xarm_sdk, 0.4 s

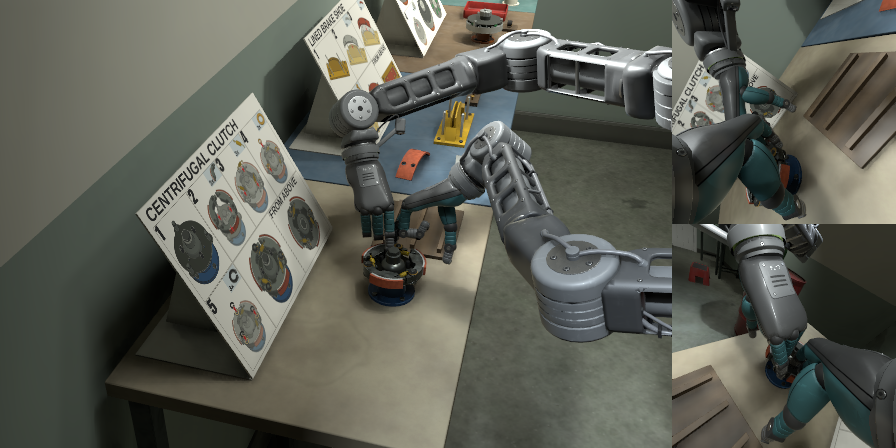R 497 -297 59, -12 2 -99, -8 100 3, 60, tips 15 -3 125, 15 100 125, 7 44 74, -10 41 66. L 439 -252 63, 14 27 -95, -89 45 0, 56, tips 15 2 124, 15 -95 126, 6 -43 74, -10 -40 66. Base. Camera 656 793 802, -6 -84 -55, -100 7 1
right.set_servo_cartesian([497.0, -297.0, 58.9, 178.2, -6.7, -175.0])
right.set_gripper_position(528)
right.move_thumb(15.4, -3.0, 124.7)
right.move_index(14.9, 99.8, 125.3)
right.move_middle(6.5, 43.5, 74.3)
right.move_ring(-9.7, 40.6, 65.9)
left.set_servo_cartesian([439.4, -252.0, 62.7, -179.9, 17.7, -117.0])
left.set_gripper_position(497)
left.move_thumb(15.3, 1.7, 124.0)
left.move_index(15.1, -95.4, 125.9)
left.move_middle(6.2, -43.5, 74.4)
left.move_ring(-9.8, -40.2, 66.1)
base.move(0.0, 0.0, 0.0)

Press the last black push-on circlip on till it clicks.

right.set_servo_cartesian([497.2, -294.9, 57.5, 178.4, -6.7, -175.0])
right.set_gripper_position(441)
right.move_thumb(15.4, 2.6, 125.7)
right.move_index(14.9, 91.4, 126.7)
right.move_middle(6.5, 43.5, 71.3)
right.move_ring(-9.7, 40.6, 62.9)
left.set_servo_cartesian([441.5, -247.0, 62.2, -179.8, 18.1, -116.0])
left.set_gripper_position(479)
left.move_index(11.1, -90.9, 126.2)
left.move_middle(6.3, -43.5, 74.5)
left.move_ring(-9.8, -40.2, 65.8)
base.move(0.1, 0.0, 0.0)
